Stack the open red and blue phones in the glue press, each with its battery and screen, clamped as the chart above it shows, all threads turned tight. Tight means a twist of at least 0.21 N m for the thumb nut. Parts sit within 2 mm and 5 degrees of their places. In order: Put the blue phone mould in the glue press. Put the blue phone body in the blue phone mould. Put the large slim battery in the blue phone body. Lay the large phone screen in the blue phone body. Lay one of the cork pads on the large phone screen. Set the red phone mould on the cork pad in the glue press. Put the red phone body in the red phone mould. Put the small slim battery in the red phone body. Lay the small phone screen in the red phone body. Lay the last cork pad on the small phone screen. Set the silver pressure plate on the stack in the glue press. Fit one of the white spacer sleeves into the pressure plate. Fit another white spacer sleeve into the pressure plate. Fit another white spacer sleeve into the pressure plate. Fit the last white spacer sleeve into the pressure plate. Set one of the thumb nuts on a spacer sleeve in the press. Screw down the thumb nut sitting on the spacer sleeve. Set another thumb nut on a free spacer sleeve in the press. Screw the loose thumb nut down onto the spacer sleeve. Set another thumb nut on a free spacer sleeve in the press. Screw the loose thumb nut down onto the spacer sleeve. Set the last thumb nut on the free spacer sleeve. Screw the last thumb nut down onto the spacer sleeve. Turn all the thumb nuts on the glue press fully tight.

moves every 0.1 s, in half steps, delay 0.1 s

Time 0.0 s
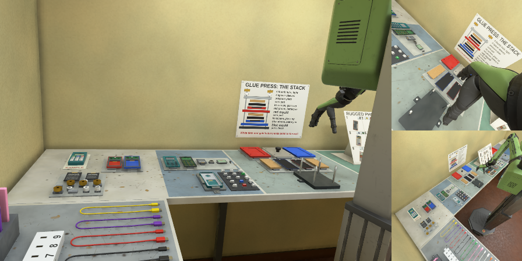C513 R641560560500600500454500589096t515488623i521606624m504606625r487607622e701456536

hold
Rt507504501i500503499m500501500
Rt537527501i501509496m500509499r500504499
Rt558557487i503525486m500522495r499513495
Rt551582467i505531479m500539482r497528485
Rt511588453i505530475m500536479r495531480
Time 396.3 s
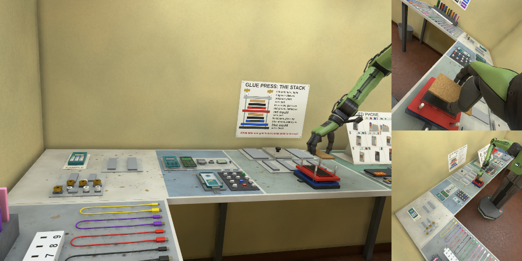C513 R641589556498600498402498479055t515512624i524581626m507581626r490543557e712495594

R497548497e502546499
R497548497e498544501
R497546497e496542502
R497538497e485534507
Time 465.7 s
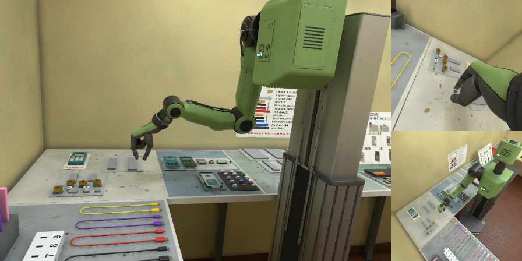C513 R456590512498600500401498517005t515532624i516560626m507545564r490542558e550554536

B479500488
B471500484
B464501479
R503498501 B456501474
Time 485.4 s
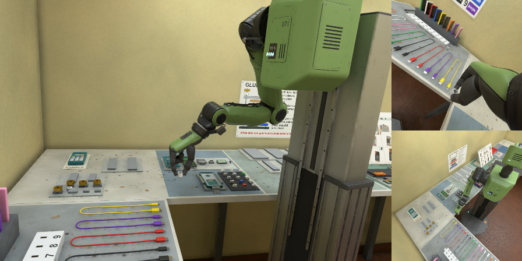C513 R498590484498600499404498473005t515533624i515561625m506544564r490543557e583542535

B448501475
B443501473
B438502470
B434502467
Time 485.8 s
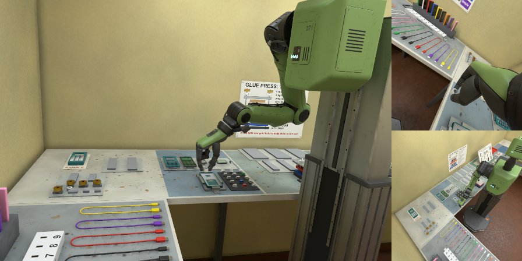C513 R523590499498600499402498481005t515533624i515561625m506544564r490543557e611542543

B431502466
B429502465
B428502464
B427502464
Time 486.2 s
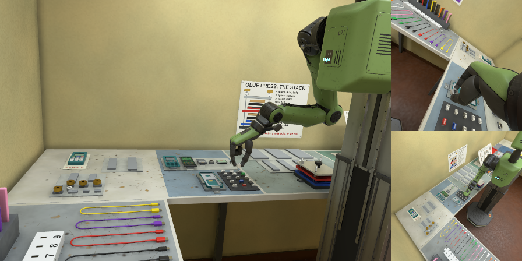C513 R555590516498600499400498491005t515533624i515561625m506544564r490543557e647542551

B428502464
B430502465
B432502466
B436502468
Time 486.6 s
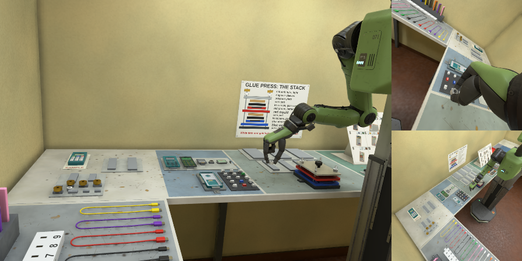C513 R589590529498600499400498502005t515533624i515561625m506544564r490543557e684542554

B441502471
B446502474
B451501477
B458501480
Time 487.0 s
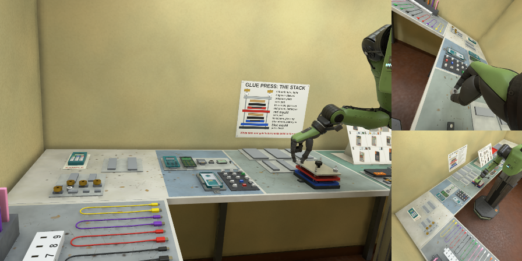C513 R617590537498600500401498510005t515533624i515561625m506544564r490543557e714542554

B466501483
B473501486
B481501492
B489501496
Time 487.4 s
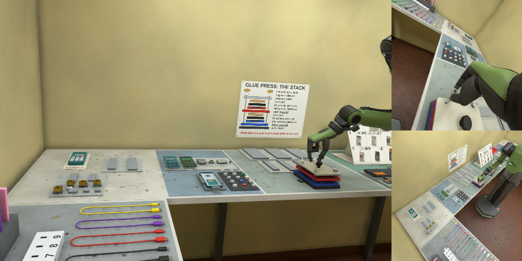C513 R632590540497600500401497514005t515533624i515561625m506544564r490543557e729542553

hold
hold
hold
hold
